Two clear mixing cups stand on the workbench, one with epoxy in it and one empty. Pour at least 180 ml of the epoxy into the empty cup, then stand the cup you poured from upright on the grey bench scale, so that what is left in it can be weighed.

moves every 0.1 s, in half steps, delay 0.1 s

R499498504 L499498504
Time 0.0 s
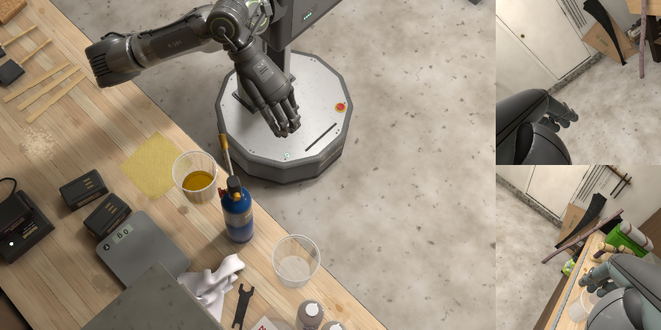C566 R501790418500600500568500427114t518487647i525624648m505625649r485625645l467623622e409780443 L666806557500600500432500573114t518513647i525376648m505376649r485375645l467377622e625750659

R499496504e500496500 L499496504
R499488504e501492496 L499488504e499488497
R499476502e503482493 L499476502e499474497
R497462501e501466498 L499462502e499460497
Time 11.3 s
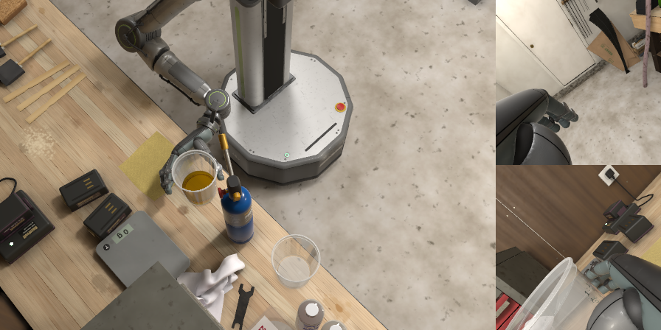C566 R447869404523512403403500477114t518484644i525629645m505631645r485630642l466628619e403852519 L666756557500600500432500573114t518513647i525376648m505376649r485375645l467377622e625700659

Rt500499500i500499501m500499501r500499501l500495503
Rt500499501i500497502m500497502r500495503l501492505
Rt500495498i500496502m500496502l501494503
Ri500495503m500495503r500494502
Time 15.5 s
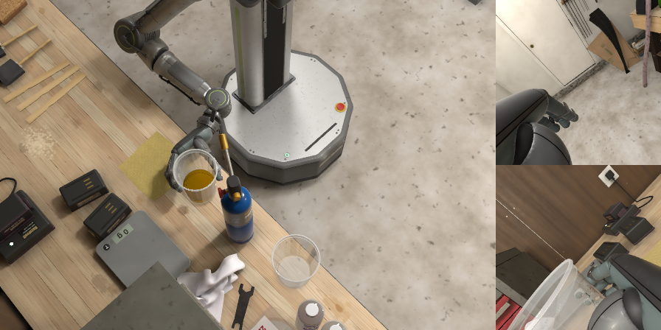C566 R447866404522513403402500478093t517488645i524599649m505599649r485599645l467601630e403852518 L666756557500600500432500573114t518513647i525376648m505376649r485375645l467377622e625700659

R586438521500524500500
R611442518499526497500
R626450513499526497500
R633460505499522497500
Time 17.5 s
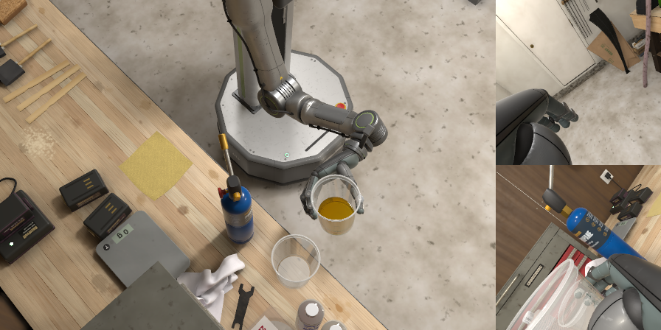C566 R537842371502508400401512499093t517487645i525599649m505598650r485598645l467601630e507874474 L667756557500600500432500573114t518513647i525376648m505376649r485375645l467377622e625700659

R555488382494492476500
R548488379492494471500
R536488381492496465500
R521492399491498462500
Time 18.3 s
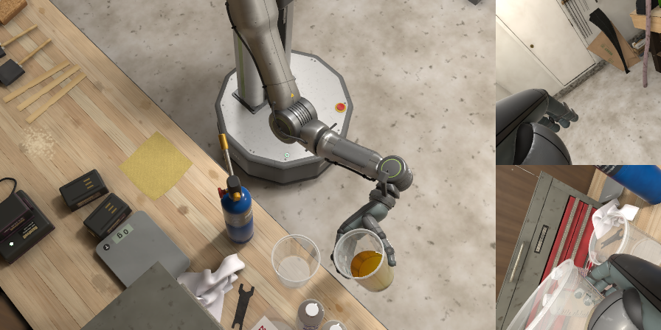C566 R551839336507495400411544491093t517487645i525599649m505598650r485598645l467601630e514855445 L667756557500600500432500573114t518513647i525376648m505376649r485375645l467377622e625701660

R488498497496500483500
hold
hold
hold
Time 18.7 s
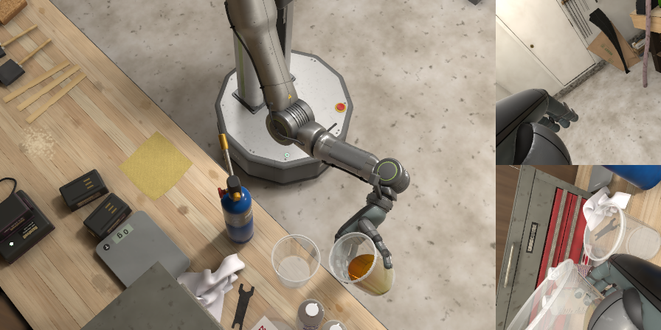C566 R549839335506491401416554490093t517487645i525599649m505598650r485598645l467601630e512855443 L667756557500600500432500573114t518513647i525376648m505376649r485375645l467377622e625701660

hold
hold
hold
R495496502
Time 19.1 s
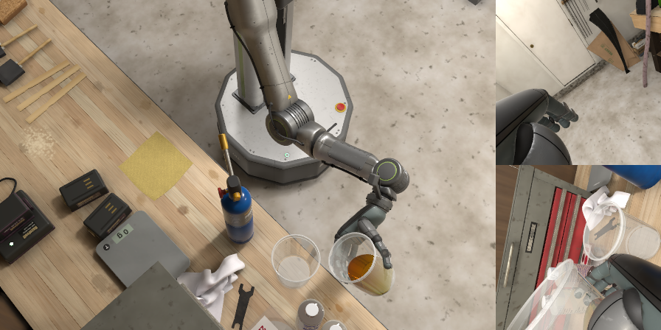C566 R549839335506491401417554490093t517487645i525599649m505598650r485598645l467601630e512855443 L667756557500600500432500573114t518513647i525376648m505376649r485375645l467377622e625701660

hold
hold
R497496501
hold
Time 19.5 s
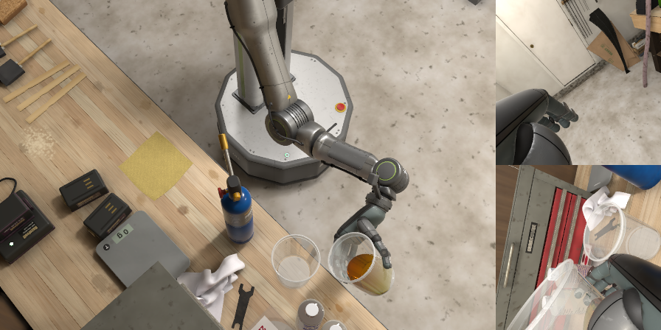C566 R549839335506491401416554490093t517487645i525599649m505598650r485598645l467601630e512855443 L667756557500600500432500573114t518513647i525376648m505376649r485375645l467377622e625701660

hold
R495492502498500493500
R490488503496500488500
R481480505494500478500
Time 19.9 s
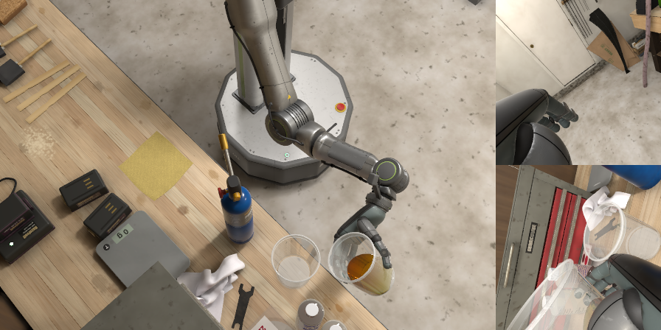C566 R549839335506491401417555490093t517487645i525599649m505598650r485598645l467601630e512855443 L667756557500600500432500573114t518513647i525376648m505376649r485375645l467377622e625701660

R474472507491500468500
R467468508488500461500
R462466509485500457500
R460468508485500455500
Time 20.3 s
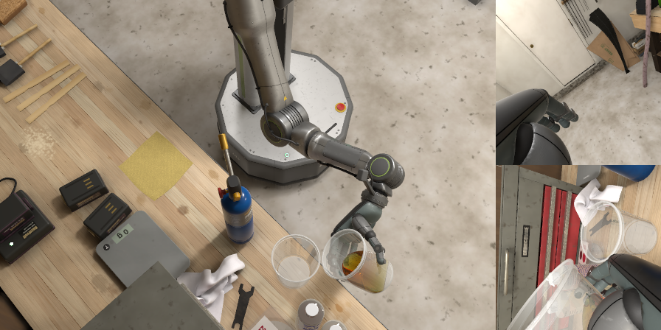C566 R545835336504485401427567487093t517487645i525599649m505598650r485598645l467601630e508856442 L667756557500600500432500573114t518513647i525376648m505376649r485375645l467377622e625701660

R460472508486500458500
R465478508489500461500
R474482507490500466500
R478486506492500471500
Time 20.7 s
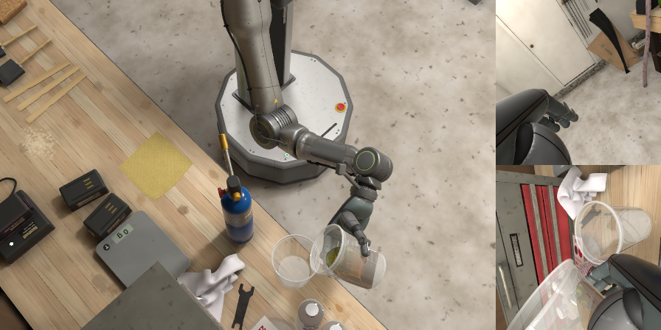C566 R539830337500477403445581481093t517487645i525599649m505598650r485598645l467601630e500857441 L667756557500600500432500573114t518513647i525376648m505376649r485375645l467377622e625701660

R483490506492500476500
R485490505494500478500t501509503r500498500
R485492505493500480500
R488492504493500480500
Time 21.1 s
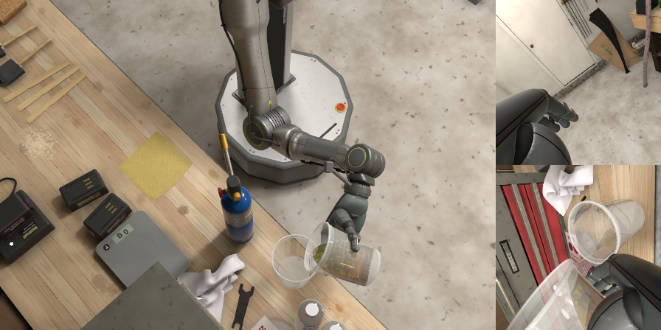C566 R536828338496473404458588477094t518487645i525599649m505598650r485598645l467601630e496857441 L667756557500600500432500573114t518513647i525376648m505376649r485375645l467377622e625701660

R488492504493500480500
R488492504494500478500t499515504i499484499m500487498r500498500
R488494504494500478500
R490492504495500481500
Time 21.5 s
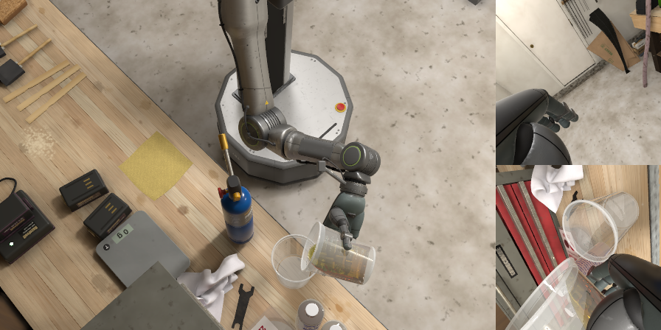C566 R534827338492470405469591474094t519488646i525600649m505599650r485599645l467601630e493858440 L667756557500600500432500573114t518513647i525376648m505376649r485375645l467377622e625701660

R490492504495500481500
R490492504495500481500
R488492504493500480500
R488492504494500478500
